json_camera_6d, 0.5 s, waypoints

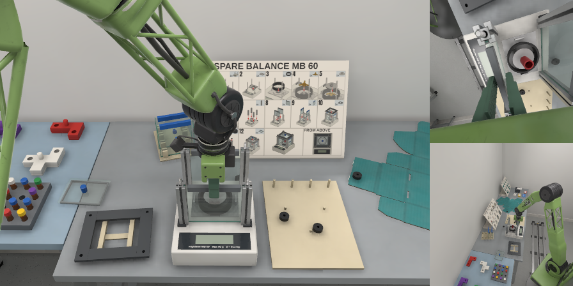R -1 115 880, 1 78 63, 2 -63 78, 19. Base. Camera 814, -1 -77 -64
{"arm": {"position": [-0.001, 0.115, 0.880], "rotation": [-1.000, -0.001, 0.019, 0.016, -0.630, 0.776], "gripper": 0.019}, "base": [0.000, 0.000, 0.000]}

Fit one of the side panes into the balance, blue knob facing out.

{"arm": {"position": [-0.010, 0.054, 0.856], "rotation": [-1.000, 0.024, -0.013, -0.025, -0.633, 0.774], "gripper": 0.019}, "base": [0.000, 0.000, 0.000]}
